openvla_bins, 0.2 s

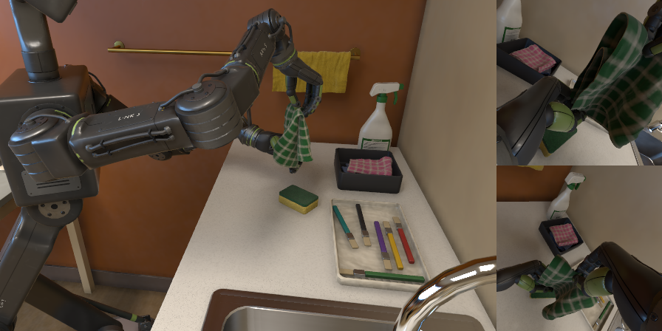R 127 -137 916, -1 89 46, 93 -16 33, 0, tips 16 47 122, 17 59 126, 4 52 125, -12 49 121, -27 51 109. L 125 -7 985, 33 69 -65, -94 16 -31, 0, tips 15 -44 123, 21 -56 125, 5 -46 123, -13 -48 121, -27 -49 109. Base. Camera 1483, 0 -89 -46

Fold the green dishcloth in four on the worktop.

128 129 128 128 128 128 0 128 128 128 128 128 128 128 128 128 128 128 128 128 128 128 127 126 131 128 128 128 0 128 128 128 128 128 128 128 128 128 128 128 128 128 128 128 128 128 128
